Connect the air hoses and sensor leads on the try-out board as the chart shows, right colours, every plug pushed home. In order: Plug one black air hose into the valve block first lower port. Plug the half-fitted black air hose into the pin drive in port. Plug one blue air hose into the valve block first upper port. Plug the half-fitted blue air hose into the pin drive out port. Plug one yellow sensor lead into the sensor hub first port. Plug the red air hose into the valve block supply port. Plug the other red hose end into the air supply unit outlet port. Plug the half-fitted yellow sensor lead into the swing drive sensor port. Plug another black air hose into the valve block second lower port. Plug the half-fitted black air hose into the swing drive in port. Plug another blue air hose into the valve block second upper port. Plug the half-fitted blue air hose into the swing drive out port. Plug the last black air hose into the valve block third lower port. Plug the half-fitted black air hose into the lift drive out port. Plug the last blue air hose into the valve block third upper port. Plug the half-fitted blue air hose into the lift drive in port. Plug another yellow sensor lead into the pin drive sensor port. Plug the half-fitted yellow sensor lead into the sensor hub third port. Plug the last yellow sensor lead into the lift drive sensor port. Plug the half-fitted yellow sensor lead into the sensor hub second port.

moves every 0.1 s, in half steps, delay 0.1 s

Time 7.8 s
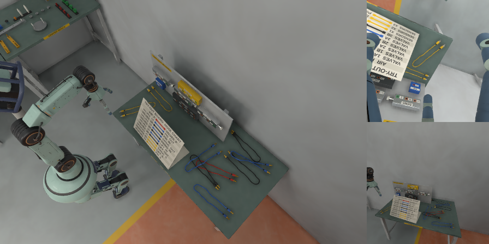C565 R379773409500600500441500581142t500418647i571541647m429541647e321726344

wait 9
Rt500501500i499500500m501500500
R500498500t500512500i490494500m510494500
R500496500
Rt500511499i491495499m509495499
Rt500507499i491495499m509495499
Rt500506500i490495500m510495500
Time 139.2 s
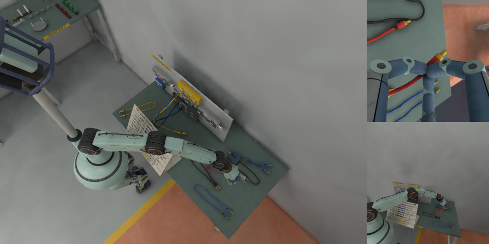C565 R574835314557579476506467406002t500490633i505503629m491507633e458757342

R489394511499490502500t500507495i497498498m509493493
R486394515500490500500
R484394514500490500500t500508495i496498498m510493492
R482396514500488500500t500507495i497498498m509493493
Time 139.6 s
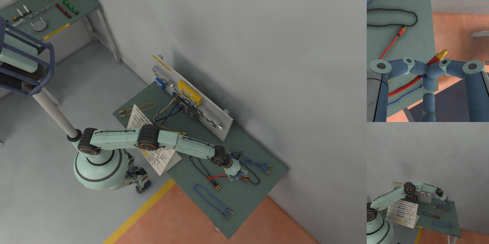C565 R571812317559578480513466407002t500491633i505503629m492507633e452741344

R483396516501488498500
R484402514499488498500t500508495i496497498m510492492
R484412512499488498500t500507496i497498499m509493493
R487424511499490498500
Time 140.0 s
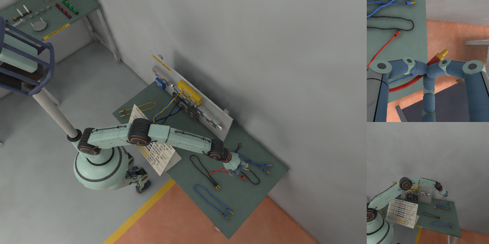C565 R568793320562577484520465408001t500491633i505503629m492507633e444728345

R489440511501492498500
R492458508501494498500
R495470505500496500500
R497486503
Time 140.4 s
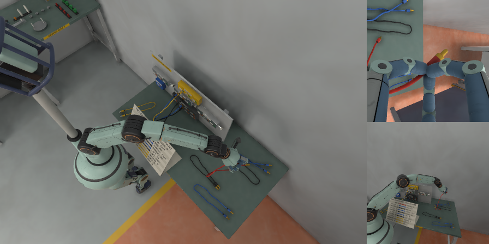C565 R566783321564576487523465409001t500491633i505503629m492507634e440724345

hold
hold
hold
hold
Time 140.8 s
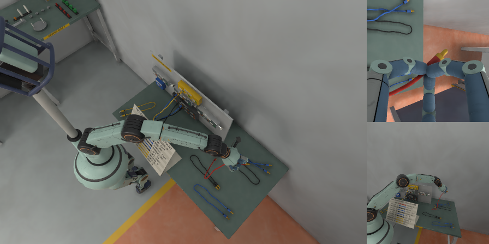C565 R566782322564576487524465409001t500491633i505503629m492507634e440723345

hold
hold
hold
hold
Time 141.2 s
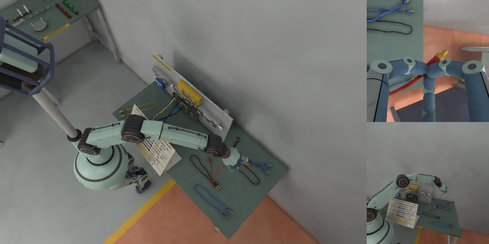C565 R566782322564576487524465409001t500491633i505503629m492507634e440723345

hold
hold
hold
R492478506502496501500
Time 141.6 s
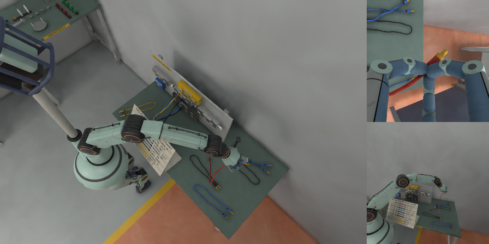C565 R566782322564576487524465409001t500491633i505503629m492507634e440723345

R484454514504492501500
R475432522506488502500t500508495
R469420529507486504500t500507495
R466410534508482502500t500508495i496497498
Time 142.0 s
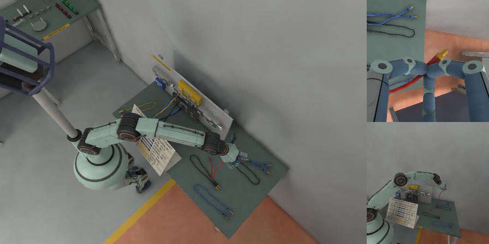C565 R561769326563577495531468410001t500491633i505504629m492507634e435718346

R463404535506478502500
R463402535506478500500t500508494i495497497m511491491
R463404537505476497500t500509493i494496496m512491490
R463404537503474497500t500510493i494496495m512490489
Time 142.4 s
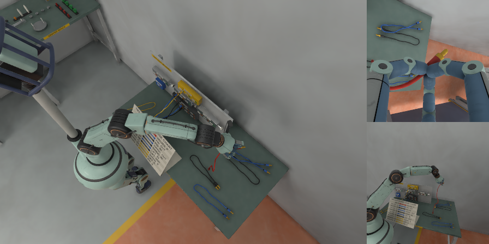C565 R552745336564576510547471417001t500491634i505503630m492508634e428711347

R463400537504472495500
R463404537502470494500
R461404537500468492500
R458406538499470489500
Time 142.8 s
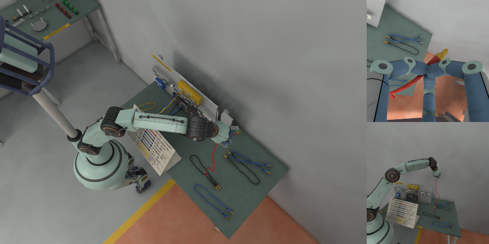C565 R545727343564573523561469427001t500491634i505503629m492508634e423707346

R458406540499470489500
R454410545497468489500
R451418551497468489500
R444428559496470493500
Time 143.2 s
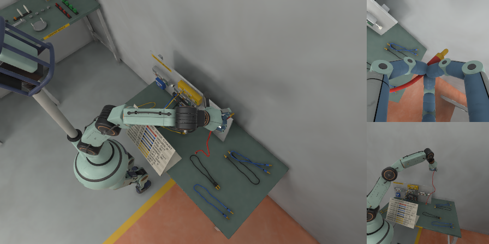C565 R535707354564568536573462443001t500491634i505503629m492508634e418704347

R440442566497472497500
R437456576498474501500
R434468581497478503500
R431478583496480505500
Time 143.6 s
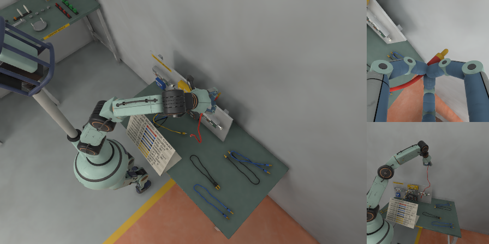C565 R521697370557569545582459459001t500491634i505503629m492508634e412700352

R429482584497480510500
R431488583497480510500
R432490581497480510500
R430490582497480510500
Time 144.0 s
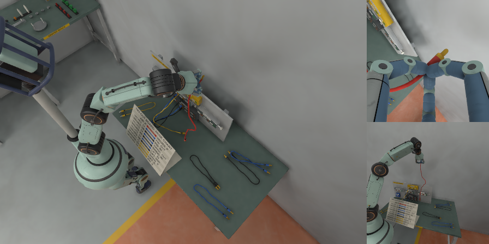C565 R503693391544574551590464474001t500491634i505503629m492508634e404696357

R430490582498480508500
R429490584498480506500
R428490582498478506500
R430490580498478506500
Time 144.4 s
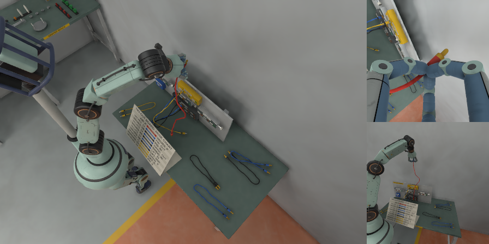C565 R487691409533576556594468489001t500491634i505503629m492508634e397694362

R430488582499478504500
R430490582501478502500
R428490580501476502500
R428490580501476502500
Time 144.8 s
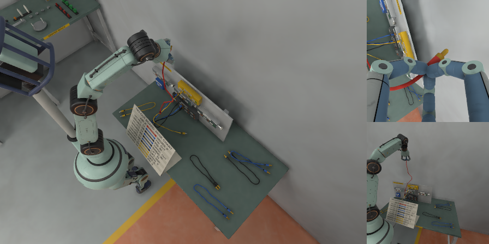C565 R473689425523577560595469503001t500491634i505503629m492508634e392693365

R430490582502476501500
R428492582504476501500
R428498580504476501500
R428508580504476501500
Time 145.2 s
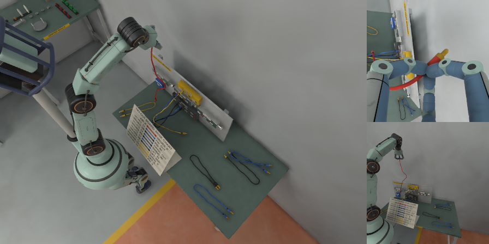C565 R455688445511576564593469521001t500491634i505503629m492508634e389692367

R430522580501476502500
R436538574501478502500
R440556566501480502500
R444572559499482502500
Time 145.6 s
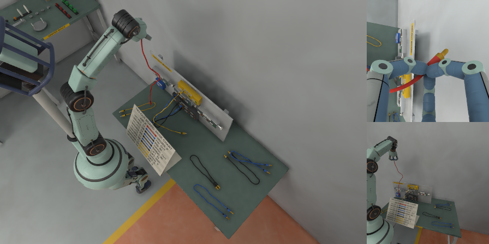C565 R442695459501576566589470533001t500491634i505503629m492508634e384691368

R450582553497484503500
R458586547498486501500
R461590543499486502500
R460592539499488502500
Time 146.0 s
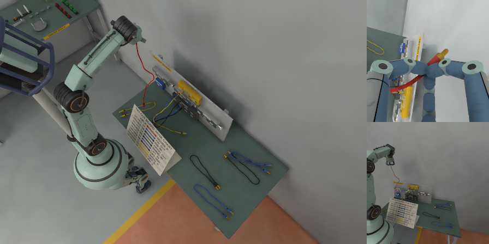C565 R432714470493577564585471544001t500491634i505503629m492508634e381691367

R461588535500490500500
R475554522
R494516507498498499500
Rt500509494i495497497m511491491
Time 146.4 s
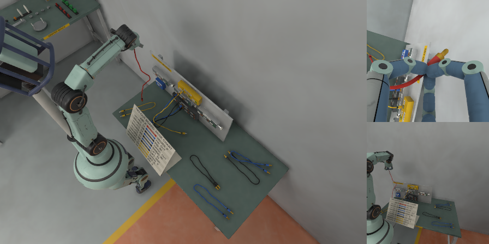C565 R426726475490577563583472548001t500491634i505503629m492508634e380691366

Rt500507495i497497498m509492492
R500500500
hold
hold
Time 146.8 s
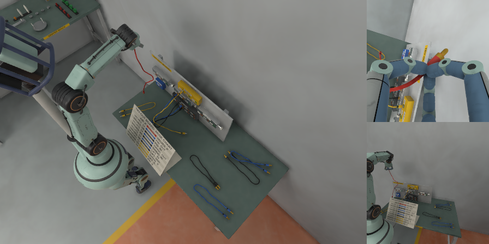C565 R426726475490577563583472548001t500491634i505503630m492508634e380691367

R486542513500496500500
R472584526500490500500
R470602527501490498500
R476602518501492498500t500508494i495497497m510491491
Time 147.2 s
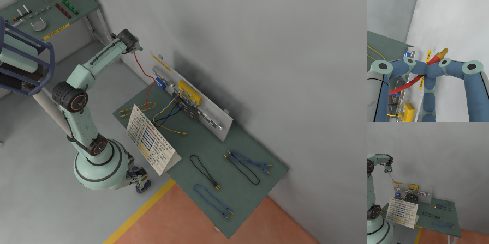C565 R421744480487577562580471553001t500491634i505503630m492508634e380691368

R485606508t500509493i494496496m511491490
R491610502500496500500t500510493i494496495m512490489
R497608497
R502608492498500499500
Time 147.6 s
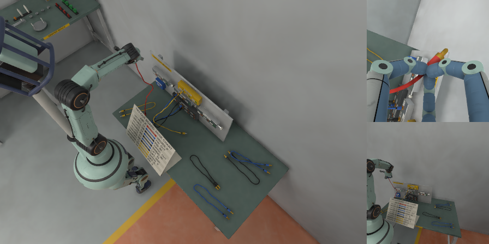C565 R419767480485577562578471555001t500491634i505503630m492508634e382692371

R506610487498502499500
R507606483498504501500
R512604478498508501500
R517602476499514504500
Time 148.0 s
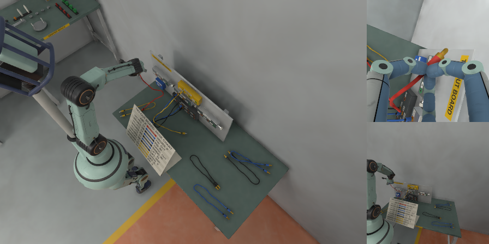C565 R421788477487578561580472553001t500491634i505503630m492508634e386694377

R524602467498518506500
R532598461498522508500
R536590458496526507500
R541590455491528510500t500509494i495496497m511491491
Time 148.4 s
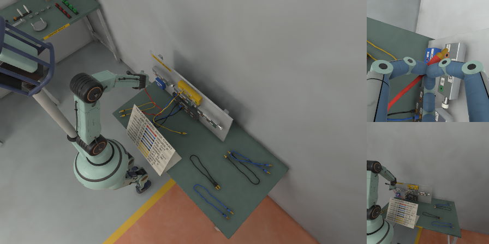C565 R428810468492578562589478540001t500492634i505503630m492508634e394697383

R544588460484528512500i494496496m512490490
R543586471477528514500t500510493i494496495m512490489
R536572483473526513500i493495495m513490489
R529556493472520511500
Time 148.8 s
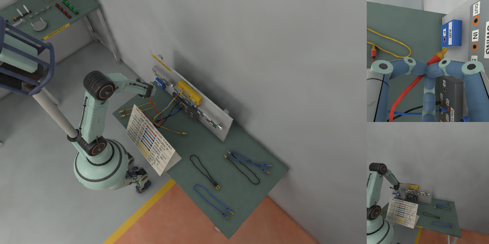C565 R437828461495586550597492523001t500492634i505503630m492508634e403704390

R523546498471516507500
R523542498471516500500t500509494i495496496m511491491
R522538496470516496500t500510493i494496495m512490489
R520538495473514493500i493495494
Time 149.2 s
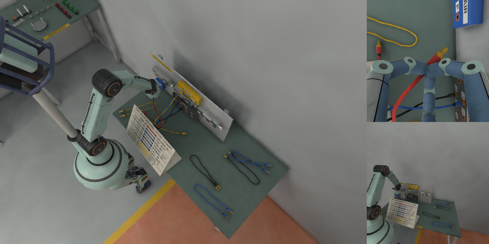C565 R442839460499596529599497511001t500492634i505503630m492508635e407710398

R519538493474512489500
R519538491473510486500
R518536488474508482500
R514538485474506480500
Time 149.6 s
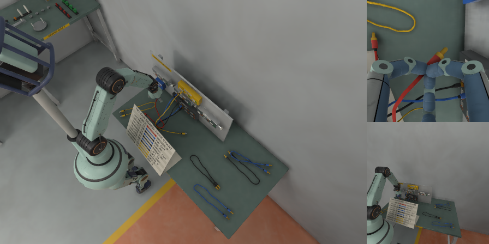C565 R446846458509599513599490506001t500492634i505503630m492508635e408716405

R513536483473504476500
R515536481474500474500
R520534481473498470500
R523532477472496465500
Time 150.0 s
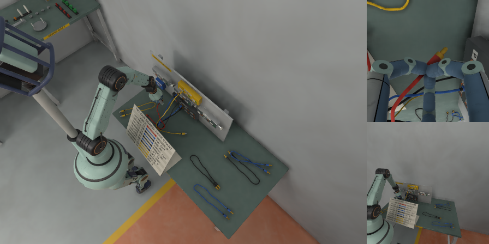C565 R450854454527596494596474509001t500492634i505503630m492508635e407722413

R527528478473494461500
R531524479477492456500
R536520483478490452500
R537516487483490450500
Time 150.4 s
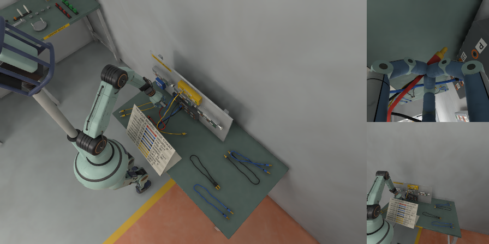C565 R458860449558579480581446523001t500492634i505503630m492507635e406731422

R538514492488490445500
R534510497493488444500
R529508502498488448500
R522506504503488453500
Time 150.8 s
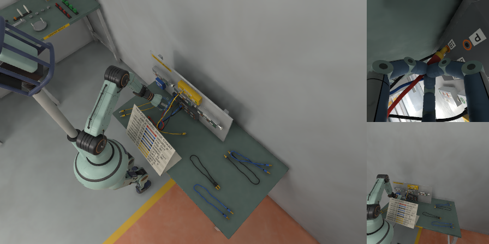C565 R466861448582554482556423530001t500492634i505503630m492507635e404745431

R515504504507488460500
R509504505507488467500
R505506505507490473500
R500504506508490479500
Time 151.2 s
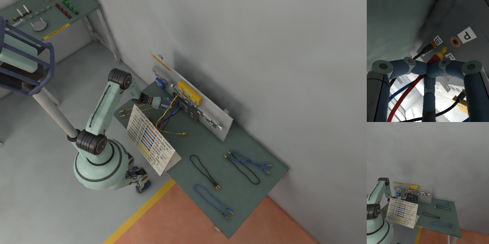C565 R468862450595531493531410529001t500492634i505503630m492508635e404756436

R498502506506492487500t500509493i494496495m511490490
R499500504503496490500t500508494i495497496m510491491
R499502502502498494500i496497497m509491492
hold
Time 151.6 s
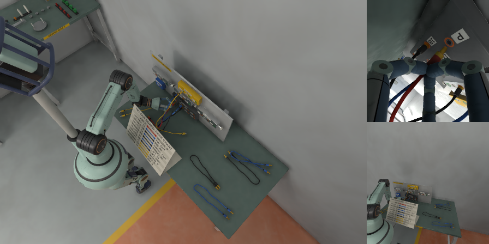C565 R468862451597525496525407527001t500491634i505503630m492508635e404760437

hold
R501500498
hold
hold
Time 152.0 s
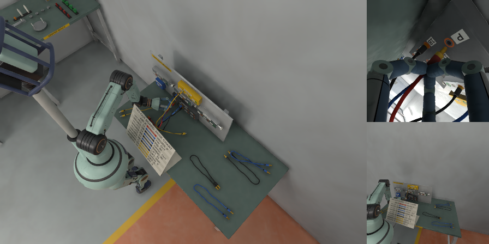C565 R468862451597525496525407527001t500491634i505503630m492507635e404760437

hold
hold
hold
hold
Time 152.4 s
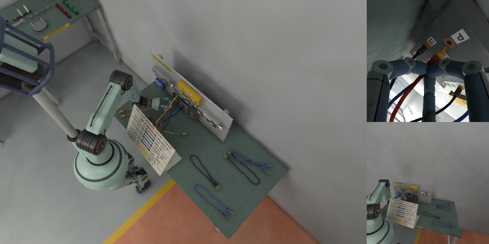C565 R468862451597525496525407527001t500491634i505503630m492507635e404760437

hold
hold
hold
hold
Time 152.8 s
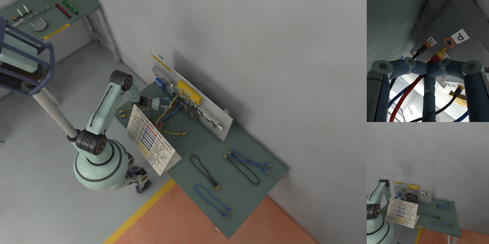C565 R468862451597525496525407527001t500491634i505503630m492507635e404760437

hold
hold
hold
hold
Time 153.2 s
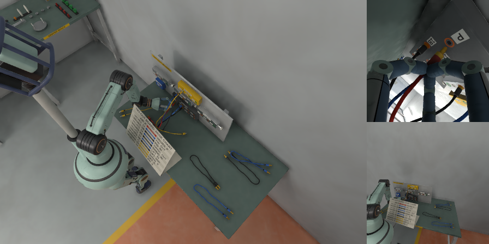C565 R468862451597525496525407527001t500491634i505503630m492507635e404760437

hold
hold
hold
hold
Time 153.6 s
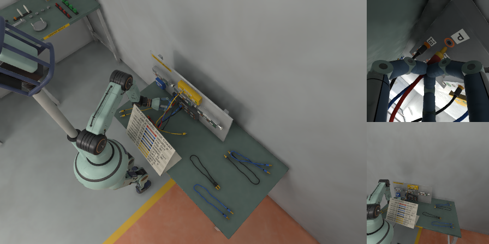C565 R468862451597525496525407527001t500491634i505503630m492507635e404760437

hold
hold
hold
hold
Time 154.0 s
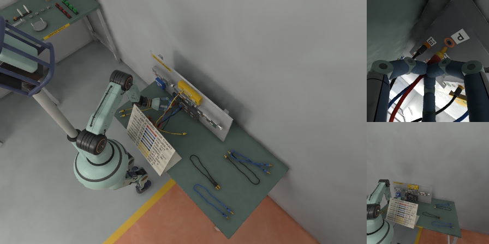C565 R468862451597525496525407527001t500491634i505503630m492507635e404760437

hold
hold
R501502504504506501500
R504504509510512503500
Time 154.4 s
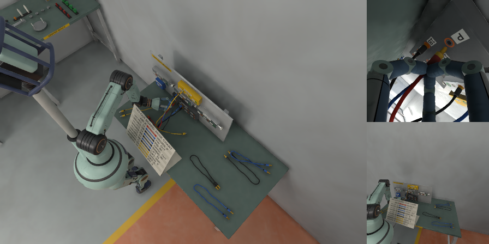C565 R468862451597525495526407526001t500491634i505503630m492507635e404760437

R503504511512514503500
R504504509512514503500
hold
hold
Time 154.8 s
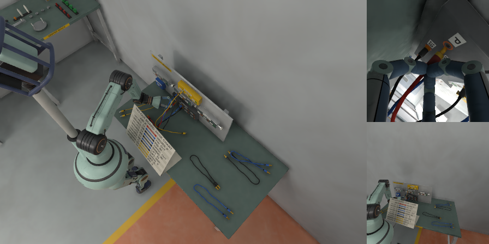C565 R469863453595528488530406516001t500491634i505503630m492507635e404761437

R500500500
hold
hold
R501500502501502498500
R501500504502504499500
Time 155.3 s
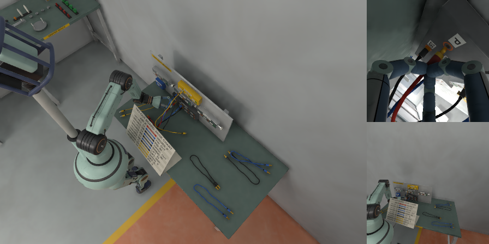C565 R469863453595528488529406516001t500491634i505503630m492507635e404761437

R505500505
R508500508
R511500511501494498500
R513500514503490497500m510491491
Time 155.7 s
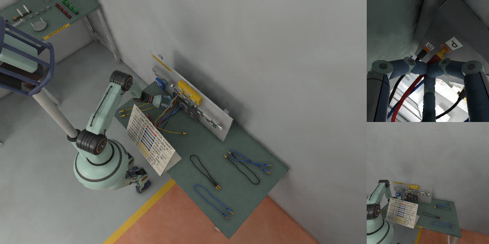C565 R471863455596527489528405516001t500491634i505503630m492507635e404762437

R518498517503486497500t500510494i494496496m511491490
R521500520503486497500t500510493i493496495m512490489
R523498523503490497500t500511493i493496495m513490489
R523498521
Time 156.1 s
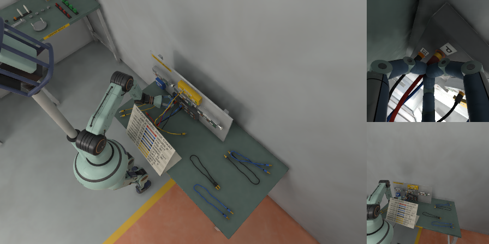C565 R472863457597525496526405516001t500491633i504503630m491507634e405763437

R519498516
hold
hold
hold
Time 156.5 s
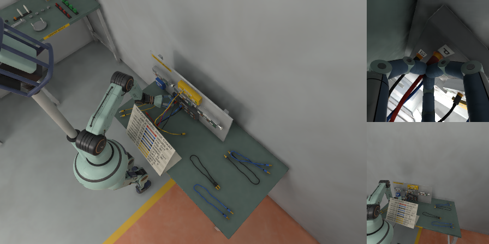C565 R472863457597525497526405517001t500490633i504503630m491507634e406763437

hold
hold
hold
hold
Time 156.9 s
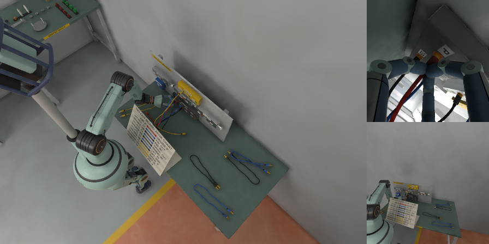C565 R472863457597525497526405517001t500490633i504503630m491507634e406763437

hold
hold
hold
hold
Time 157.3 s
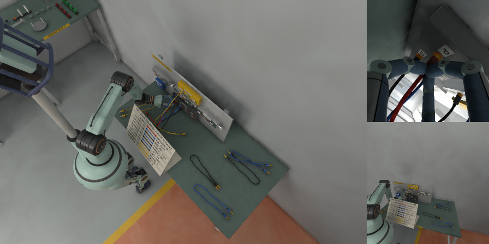C565 R472863457597525497526405517001t500490633i504503630m491507634e406763437

hold
hold
hold
hold
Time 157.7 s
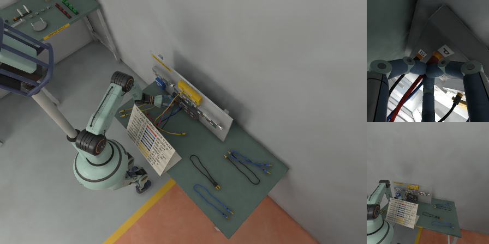C565 R472863457597525497526405517001t500490633i504503630m491507634e406763437

hold
hold
hold
hold
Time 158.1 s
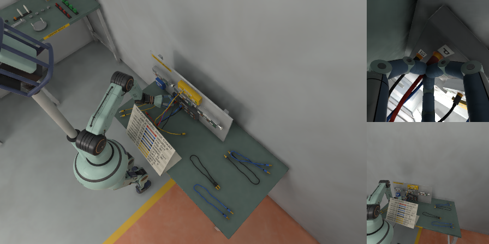C565 R472863457597525497526405517001t500490633i504503630m491507634e406763437

hold
hold
hold
hold
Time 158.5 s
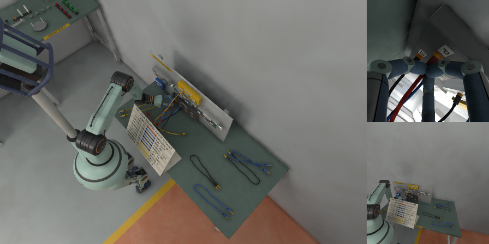C565 R472863457597525497526405517001t500490633i504503630m491507634e406763437

hold
hold
hold
hold
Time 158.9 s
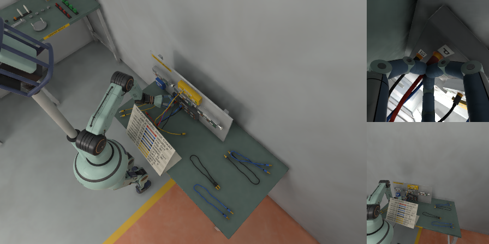C565 R472863457597525497526405517001t500490633i504503630m491507634e406763437

hold
R511500507
R502500501
R498500499
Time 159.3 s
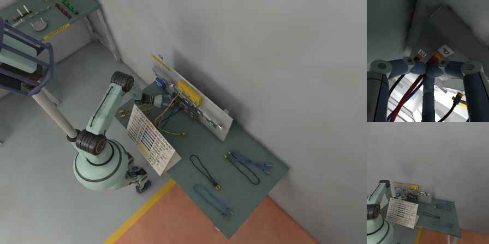C565 R472863457597525497525405516001t500491634i504503630m491507635e405762437

R499500498
Rt500506495i498498497m508493492
Rt500496498i506503501m499498496
Rt500490499i512506502m492502498
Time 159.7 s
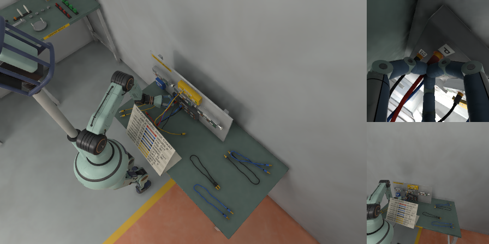C565 R472863457597525497525405516003t500490632i507504630m491508633e405762437

Rt500489499m491502498
Rm490503500
Rt500497500i504502501m495502500
Rm499501500
